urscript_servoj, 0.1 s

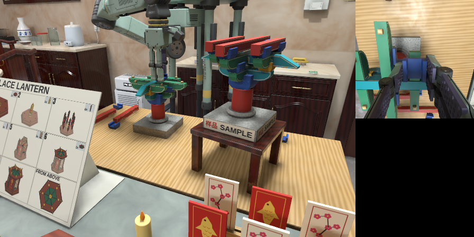R joints 13 114 -77 102 -64 97 -17, 557 318 238, 0 -1 -100, 93 37 -1, 33. Torso joints 615. Base. Camera 1069 962 421, -62 -68 -39, -73 68 -2
servoj([0.2204, 1.9854, -1.3385, 1.7870, -1.1084, 1.6968, -0.3051])
rq_move(185)
set_torso([0.615])
set_base([0.000, 0.000, 0.0000])

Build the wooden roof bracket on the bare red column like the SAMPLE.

servoj([0.2119, 1.9800, -1.3488, 1.7949, -1.1171, 1.6840, -0.2952])
rq_move(203)
set_base([0.000, 0.000, -0.0001])
